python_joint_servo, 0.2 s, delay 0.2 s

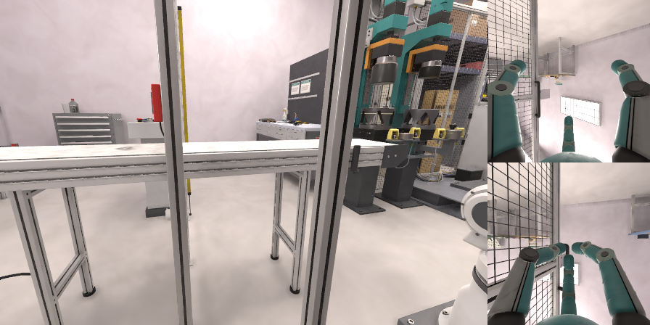R joints 5 16 -28 122 5 -78 -3, 521 -159 950, 88 -1 -47, 24 87 44, 12, tips 0 -14 146, 12 7 147, -12 7 147. L joints 1 13 -5 120 47 -68 -55, 520 162 949, 80 -37 -47, 15 88 -44, 141, tips 0 78 147, 68 -39 147, -68 -39 147. Torso joints 484. Base. Camera -103 -886 1014, -6 -97 -24, -100 5 1
right.servo_j([0.081, 0.272, -0.481, 2.136, 0.084, -1.361, -0.053])
right.gripper.move(0.012)
right.move_thumb(0.000, -0.014, 0.146)
right.move_index(0.012, 0.007, 0.147)
right.move_middle(-0.012, 0.007, 0.147)
left.servo_j([0.015, 0.226, -0.084, 2.091, 0.822, -1.190, -0.958])
left.gripper.move(0.141)
left.move_thumb(0.000, 0.078, 0.147)
left.move_index(0.068, -0.039, 0.147)
left.move_middle(-0.068, -0.039, 0.147)
torso.move(0.484)
base.move(0.000, 0.000, 0.000)

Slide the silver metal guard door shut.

right.servo_j([0.161, 0.093, -0.359, 2.162, -0.012, -1.626, 0.002])
right.move_index(0.013, 0.007, 0.147)
right.move_middle(-0.013, 0.007, 0.147)
left.servo_j([0.037, 0.183, -0.070, 2.167, 0.769, -1.321, -0.838])
left.gripper.move(0.108)
left.move_thumb(0.000, 0.065, 0.147)
left.move_index(0.051, -0.029, 0.147)
left.move_middle(-0.051, -0.030, 0.147)
